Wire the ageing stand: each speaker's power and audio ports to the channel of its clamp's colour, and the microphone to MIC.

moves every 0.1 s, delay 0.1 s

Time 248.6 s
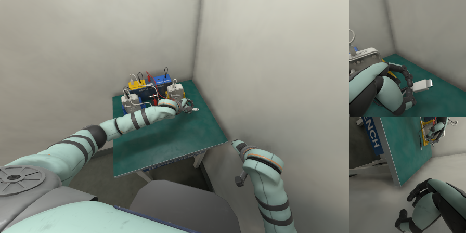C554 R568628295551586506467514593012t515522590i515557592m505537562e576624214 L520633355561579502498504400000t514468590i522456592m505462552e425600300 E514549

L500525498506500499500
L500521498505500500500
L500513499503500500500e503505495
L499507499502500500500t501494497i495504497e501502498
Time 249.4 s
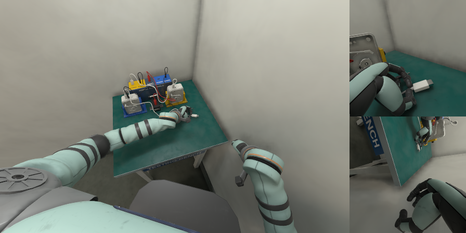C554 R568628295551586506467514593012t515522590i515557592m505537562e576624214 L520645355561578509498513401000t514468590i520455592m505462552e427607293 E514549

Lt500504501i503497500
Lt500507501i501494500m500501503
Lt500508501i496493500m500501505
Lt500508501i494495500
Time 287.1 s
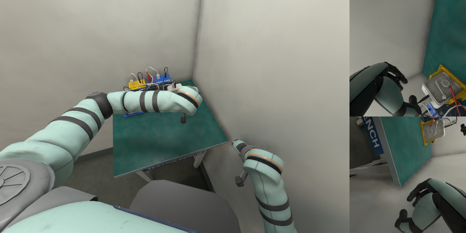C554 R567628295551586506467514593012t515522590i515557592m505537562e576624214 L508600351456558568413491452018t514482591i514439591m506463562e433577317 E514549

L497500476495512497500e481496498
L497500480496509498500
L498499486497506499500
L499498492499504499500
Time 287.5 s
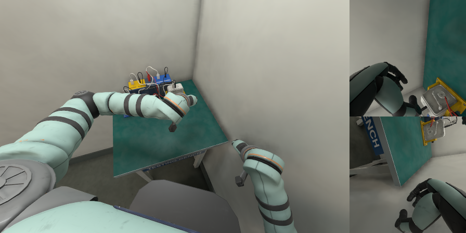C554 R567628295551586506467514593012t515522590i515557592m505537562e576624214 L507600342470564571406491467018t514482591i514439591m506463562e427576316 E514549

hold
L500499499
hold
hold
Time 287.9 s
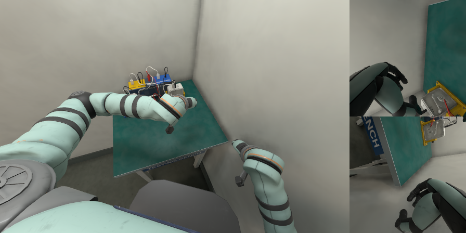C554 R567628295551586506467514593012t515522590i515557592m505537562e576624214 L507600340473564571405492471018t514482591i514439591m506463562e426576316 E514549

hold
hold
L501499499
hold
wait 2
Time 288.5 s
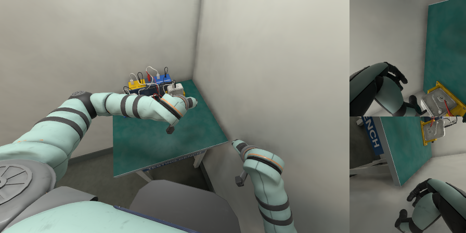C554 R567628295551586506467514593012t515522590i515557592m505537562e576624214 L508600340473564571405492471018t514482591i514439591m506463562e426576316 E514549

hold
hold
hold
hold
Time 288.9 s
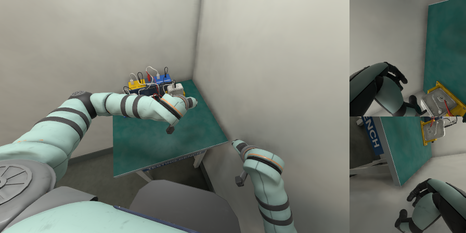C554 R567628295551586506467514593012t515522590i515557592m505537562e576624214 L508600340473564571405492471018t514482591i514439591m506463562e426576316 E514549

hold
hold
hold
hold
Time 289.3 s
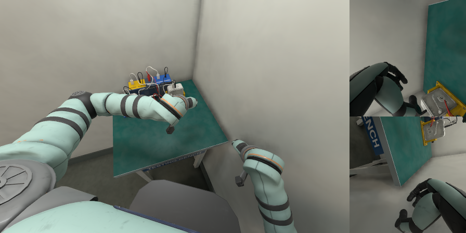C554 R567628295551586506467514593012t515522590i515557592m505537562e576624214 L508600340473564571405492471018t514482591i514439591m506463562e426576316 E514549

done
